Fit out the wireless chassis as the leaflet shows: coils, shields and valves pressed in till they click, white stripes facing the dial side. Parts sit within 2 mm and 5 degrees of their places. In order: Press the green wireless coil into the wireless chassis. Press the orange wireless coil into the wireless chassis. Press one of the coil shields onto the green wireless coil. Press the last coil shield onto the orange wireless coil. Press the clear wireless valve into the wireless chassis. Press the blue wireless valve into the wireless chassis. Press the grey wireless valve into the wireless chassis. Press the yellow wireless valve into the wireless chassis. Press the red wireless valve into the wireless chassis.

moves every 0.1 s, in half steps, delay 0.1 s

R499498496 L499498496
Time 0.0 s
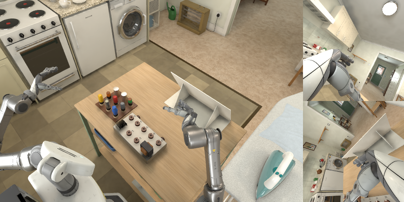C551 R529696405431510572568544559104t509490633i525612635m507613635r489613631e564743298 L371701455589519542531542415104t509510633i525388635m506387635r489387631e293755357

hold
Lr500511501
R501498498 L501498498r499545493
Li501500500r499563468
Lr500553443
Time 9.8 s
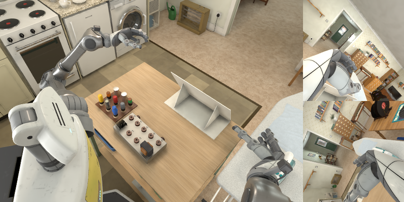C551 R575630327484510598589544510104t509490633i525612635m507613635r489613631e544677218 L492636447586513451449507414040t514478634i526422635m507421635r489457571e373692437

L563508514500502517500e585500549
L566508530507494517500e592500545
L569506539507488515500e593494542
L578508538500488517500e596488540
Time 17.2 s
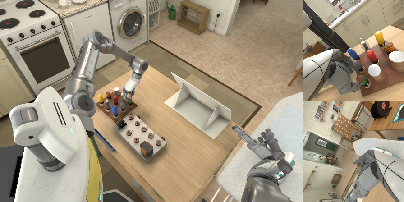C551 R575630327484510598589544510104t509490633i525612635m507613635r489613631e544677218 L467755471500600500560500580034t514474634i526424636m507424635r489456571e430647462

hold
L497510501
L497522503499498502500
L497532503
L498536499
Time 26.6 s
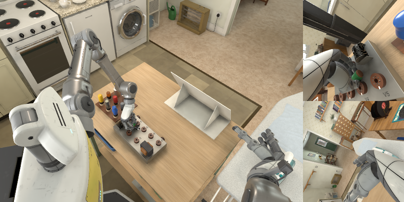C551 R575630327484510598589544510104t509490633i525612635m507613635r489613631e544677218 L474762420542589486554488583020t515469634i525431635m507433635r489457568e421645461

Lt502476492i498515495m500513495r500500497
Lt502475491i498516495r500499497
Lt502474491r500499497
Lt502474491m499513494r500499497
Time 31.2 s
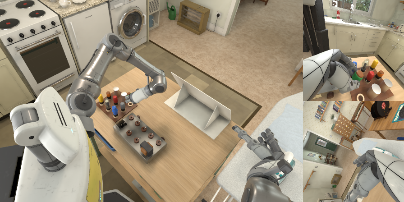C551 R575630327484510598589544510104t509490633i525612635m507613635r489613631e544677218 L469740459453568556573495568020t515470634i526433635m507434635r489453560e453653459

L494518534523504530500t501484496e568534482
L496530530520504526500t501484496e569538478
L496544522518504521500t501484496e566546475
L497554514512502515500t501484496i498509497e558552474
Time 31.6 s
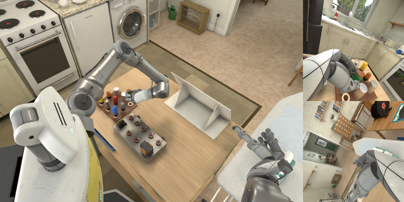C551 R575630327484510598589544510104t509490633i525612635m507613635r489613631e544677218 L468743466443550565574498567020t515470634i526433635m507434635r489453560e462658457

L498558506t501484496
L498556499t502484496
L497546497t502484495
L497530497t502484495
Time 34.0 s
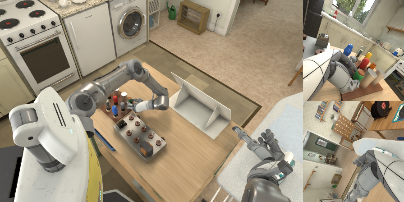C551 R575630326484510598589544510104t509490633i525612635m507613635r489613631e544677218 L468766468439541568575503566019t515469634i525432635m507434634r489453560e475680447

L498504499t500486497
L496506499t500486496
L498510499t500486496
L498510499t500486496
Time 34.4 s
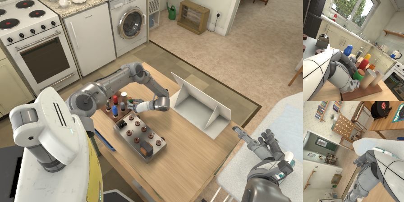C551 R575630326484510598589544510104t509490633i525612635m507613635r489613631e544677218 L468766468438539568575506566019t515469634i525431635m507434634r489453560e475681447

Lt501485496i499509498
Lt501485496
Lt501485496i499510497
Lt501486496
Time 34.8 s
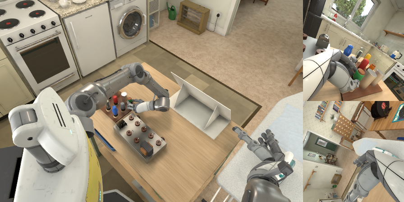C551 R575630326484510598589544510104t509490633i525612635m507613635r489613631e544677218 L468766468437539568575506566019t516467634i526430636m508433635r489453560e476682446

L498504499t501482494i497514495m499510496
L498500499t502481494
L498498499497502501500t502481494
L497498501496506505500t502481494
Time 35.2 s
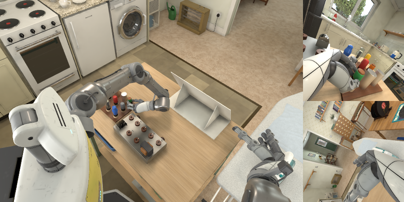C551 R575630326484510598589544510104t509490633i525612635m507613635r489613631e544677218 L468766468438539568575506566019t516467634i526430636m508434635r489453560e476681446

L496498499494506506500t502481494
Lt502481494
Lt502480494
Lt502480494
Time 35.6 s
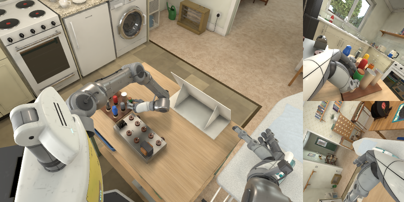C551 R575630327484510598589544510104t509490633i525612635m507613635r489613631e544677218 L468766468439539568577510563019t516467634i525430636m507434635r489453560e476681446

Lt502480493
L496498499t502480493
L496496499t502480493
L496494499t502480494
L499494497498500499500t501487496i499510497m499506497
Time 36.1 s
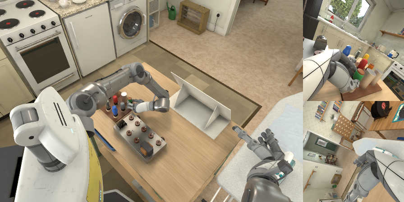C551 R575630327484510598589544510104t509490633i525612635m507613635r489613631e544677218 L468766468439539568577510563019t516468634i525431635m507434635r489453560e476681446

L499496497496500499500t501487496
Lt501486496
L497500497t501486496
L497502497t501486496m500506498
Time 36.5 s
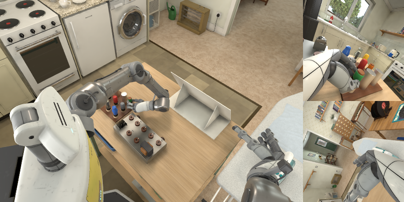C551 R575630327484510598589544510104t509490633i525612635m507613635r489613631e544677218 L468765468439541568577511563019t515468634i525431635m507434634r489453560e476681447

L499502497t501486496
L498502499t501486496
Lt501486496
L499500497t501486496
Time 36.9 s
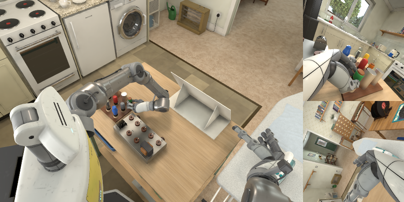C551 R575630327484510598589544510104t509490633i525612635m507613635r489613631e544677218 L468766468439541568577511563019t515468634i526431635m507434635r489453560e476681446

Lt501486496
Lt501486496
Lt501486496
Lt501486496
L498502499t501486496
L499504497t501486496
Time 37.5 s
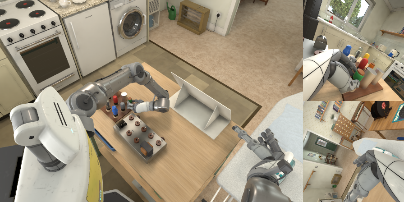C551 R575630327484510598589544510104t509490633i525612635m507613635r489613631e544677218 L468767468439541568577511563019t515468634i526431635m507434635r489453560e476682446

Lt501486496
L499500497t501486496
Lt501486496
Lt500493498i499505499m499503499
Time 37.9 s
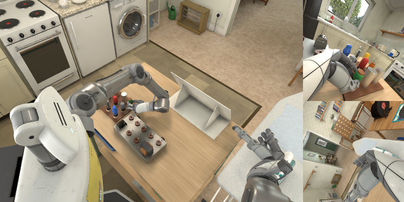C551 R575630327484510598589544510104t509490633i525612635m507613635r489613631e544677218 L468768468439541568577511563019t516468634i526431635m507434635r489453560e476683446

Lt500501500i499500500m499500500
Li500499500m500499500
hold
Lt500501500i500499500m501498500
Li500499500
Lt499505500i500495500m500495500
Lt499506500i500494500m500491500r500502505
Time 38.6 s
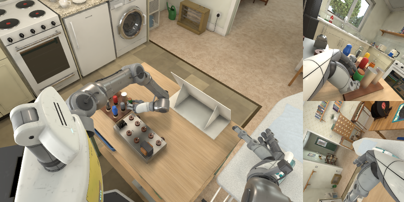C551 R575630327484510598589544510104t509490633i525612635m507613635r489613631e544677218 L468768468439541568577511563024t515471634i525428636m508432635r489453560e476683446

Lm499492500r500503507
Lt500502501r500503507
Lr500501506
hold
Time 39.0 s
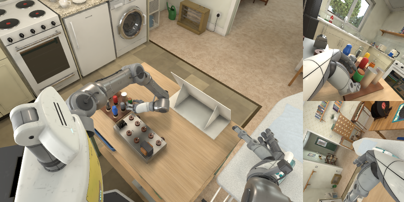C551 R575630327484510598589544510104t509490633i525612635m507613635r489613631e544677218 L468768468439541568577511563037t514476634i525423636m507423635r489456567e476683446

Lr500500503
hold
hold
L499480497
L501460496
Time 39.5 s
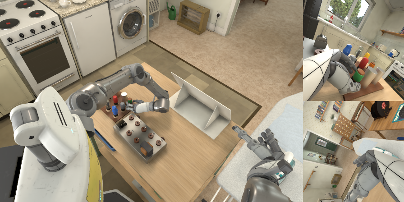C551 R575630327484510598589544510104t509490633i525612635m507613635r489613631e544677218 L468768468439541568577511563037t514476635i525423636m507423635r489456571e476683446

L501444496
L502436494e502450513
L499442496e510450508
L499454496e511464504
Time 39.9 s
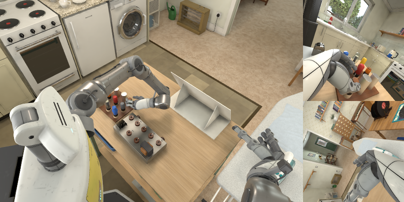C551 R575630327484510598589544510104t509490633i525612635m507613635r489613631e544677218 L469756468439541568577511563037t514476635i525423636m507423635r489456571e475673449

L499474496
hold
hold
L498498499
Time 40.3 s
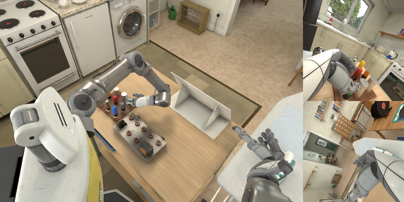C551 R575630327484510598589544510104t509490633i525612635m507613635r489613631e544677218 L469752467439541568577511563037t514476635i525423636m507423635r489456571e475667450

hold
hold
L499480497t500498500i500502500m500501501
L499458497
L499430497m500501500
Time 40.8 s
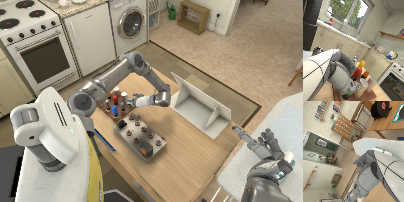C551 R575630327484510598589544510104t509490633i525612635m507613635r489613631e544677218 L469751468439541568577511563036t514476635i525423636m507423635r489456571e475667451

L499408497
Re501502504 L499396497500498500500e483420511
L498398499498494495500e478420509
L497426501495488485500e464434511
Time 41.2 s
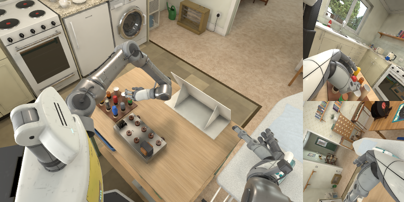C551 R575630327484510598589544510104t509490633i525612635m507613635r489613631e544677218 L469731467439542567577511563033t514474635i525425636m507424635r489456571e468648454

L495458502491482478500
L494478504488478473500
L495488507489478471500
L495494507489478471500
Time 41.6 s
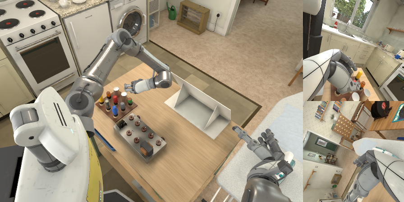C551 R575630327484510598589544510104t509490633i525612635m507613635r489613631e544677218 L469723468440555558571504570033t514474635i525425636m507424635r489456571e460641457

L494498504488480473500
L494498504487480470500
L492500504487480470500
L492502506487480470500
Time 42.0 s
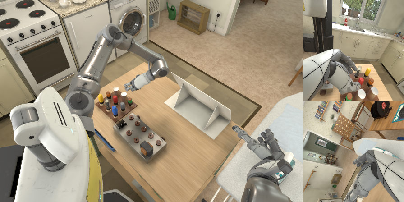C551 R575630327484510598589544510104t509490633i525612635m507613635r489613631e544677218 L468724469445572543559497580033t514474635i525425636m507424635r489456571e449637459

L492504506487480470500
L492506504487480470500
L492506504487480470500
L492508504489480471500
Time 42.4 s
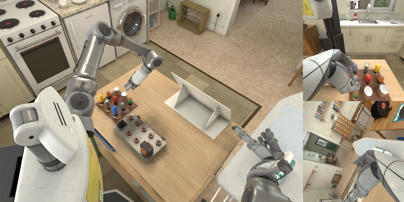C551 R575630327484510598589544510104t509490633i525612635m507613635r489613631e544677218 L468726470459587526544494590033t514474635i525425636m507424635r489456571e435635460

L492508504489480471500
L490510503487480470500
L490512503488480468500
L490518503488480468500
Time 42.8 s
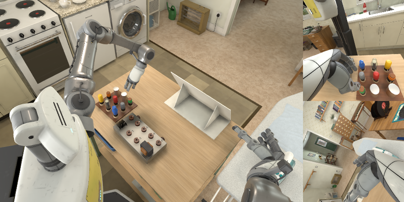C551 R575630327484510598589544510104t509490633i525612635m507613635r489613631e544677218 L467728470473595515531494595033t514474635i525425636m507424635r489456571e428633460

L490524503487480470500
L490538503489480471500
L490556503490482473500
L493576502493490483500
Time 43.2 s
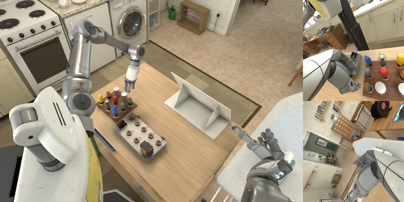C551 R575630327484510598589544510104t509490633i525612635m507613635r489613631e544677218 L467734471492600503515498599033t514474635i525425636m507424635r489456571e421633459

L496586499
L497574497501500498500
L498548495
L498522495
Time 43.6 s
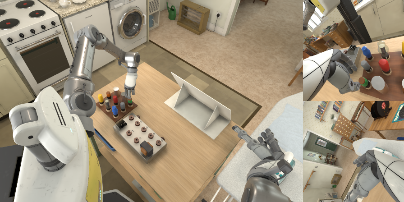C551 R575630327484511598589544510104t509490633i525612635m507613635r489613631e544677218 L466751472499600500510500599033t514474635i525425636m507424635r489456571e426640461

hold
hold
hold
L499502497499496496500
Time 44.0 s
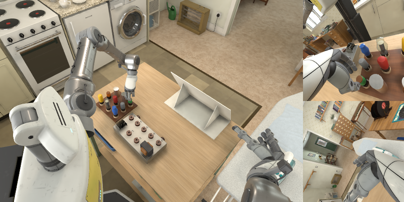C551 R575630327484510598589544510104t509490633i525612635m507613635r489613631e544677218 L466754471500600500510500599033t514474635i525425636m507424635r489456571e427642461

L496506499501490492500
L494510498501484485500
L492514497500480483500
L492524497500482483500
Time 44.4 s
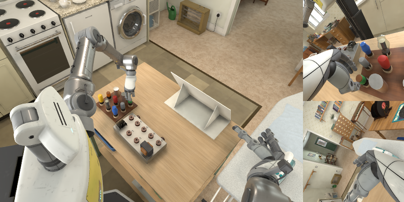C551 R575630327484510598589544510104t509490633i525612635m507613635r489613631e544677218 L466755472505600500504499600033t514474635i525425636m507424635r489456571e424642461

L494534498500488487500
L497534497500494494500
L499528497t501497499i500503499m500501500
L499516497t501493499i500506499m500505500
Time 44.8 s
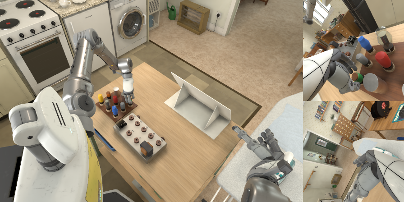C551 R575630327484510598589544510104t509490633i525612635m507613635r489613631e544677218 L466762472513599501494500600033t514474635i525425636m507424635r489456571e423644461

L499508497t501494500i500505500
Lm500505500
Lt500502500m500505500
Lt500499500m501500500
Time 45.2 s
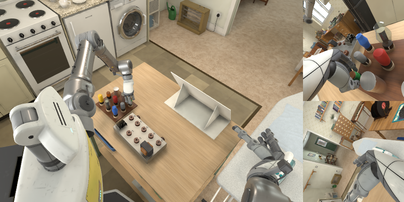C551 R575630327484510598589544510104t509490633i525612635m507613635r489613631e544677218 L466764472514599501494500600023t515469635i525430636m507429635r489456571e424646461

Lt501485496i499506498m500505498r500500499
Lt503472490i499512496m499510495r500500497
Lt503469488i498515495m499514494
Lt502476491i498513496m499512495r500500497
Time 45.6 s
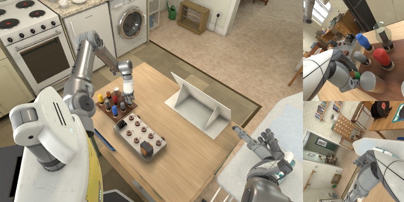C551 R575630327484510598589544510104t509490633i525612635m507613635r489613631e544677218 L466765472514599501494500600020t516467634i525431635m507430635r489456570e424646461

Lt502477492r500500497
L499494497t502477492r500500497
L499478497t502477492r500500497
L499460496501502498500t502477492r500499497
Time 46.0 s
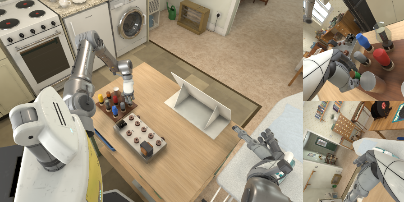C551 R575630327484510598589544510104t509490633i525612635m507613635r489613631e544677218 L466764472513599501494500600019t516466634i525431635m506431635r489456566e424645461

L500442487501508498500t502477492r500499497
L501436479500516500500t502477492r500499497
L505452468499526502500t502475491i498514496m500512495
L508476460499534502500t502472489i498516495m500514494r500499498
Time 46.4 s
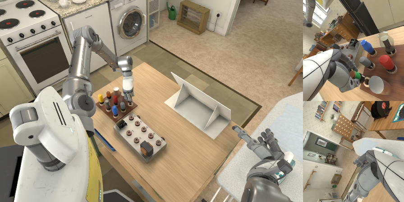C551 R575630327484510598589544510104t509490633i525612635m507613635r489613631e544677218 L466754470514599501500499600019t516466634i525431635m506431635r489455562e420639460

L510490455498540499500t503468487i498518494m500516493
L510492455498540499500t503467485r500499499
L508492454499538502500t503467486
L508492454499538502500t503467486r500499500
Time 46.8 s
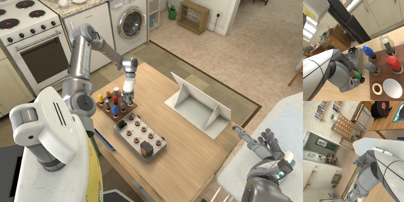C551 R575630327484510598589544510104t509490633i525612635m507613635r489613631e544677218 L468751461514599497527499596019t516466634i526431635m507431635r489454560e421637460

L508490454499540502500t503467486e527502503
L510490455500540500500t503467486e531500502
L510490453500538500500t503467486e531502502
L508492454499538502500t503467486e527508503
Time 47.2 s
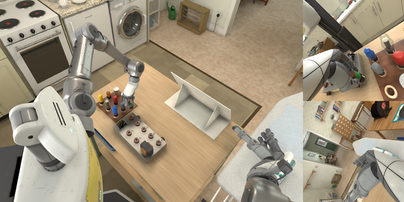C551 R575630327484510598589544510104t509490633i525612635m507613635r489613631e544677218 L470749452512599493553499585019t516466634i526431635m507431635r489453560e425637460

L510492455499538502500t503467486
L508492454499538502500t503467486
L510490455500538500500t503467486
L510490455500538500500t503467486
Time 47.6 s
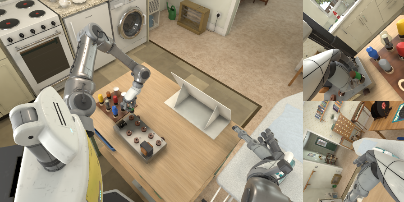C551 R575630327484510598589544510104t509490633i525612635m507613635r489613631e544677218 L472748442509599490574500567019t516466634i526431635m507431635r489453560e430638461

L508490454499538502500t503467486
L510490455499538502500t503467486
L508492454500538500500t503467486
L508492454500538500500t503467486i497518493
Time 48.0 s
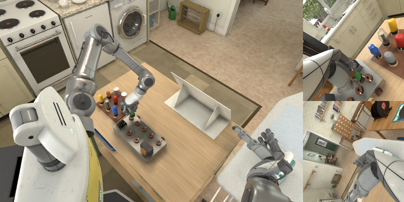C551 R575630327484510598589544510104t509490633i525612635m507613635r489613631e544677218 L474747433506599488590500544019t516466634i526431635m507431635r489453560e435639461

L508492454500538500500t503467486
L510490453499538502500t503467486e554506496
L510490453499538502500t503467486
L510490455502538501500t503467486
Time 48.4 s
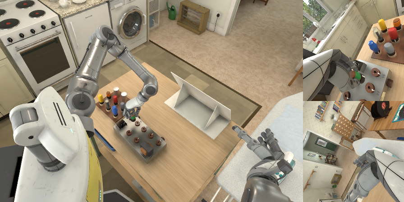C551 R575630327484510598589544510104t509490633i525612635m507613635r489613631e544677218 L475745424503599486599500517018t516466634i527432635m507431635r489453560e444641460

L508492454502538501500t503467486
L508492454500538500500t503467486
L508492454499538502500t503467486
L508490452499538502500t503467486
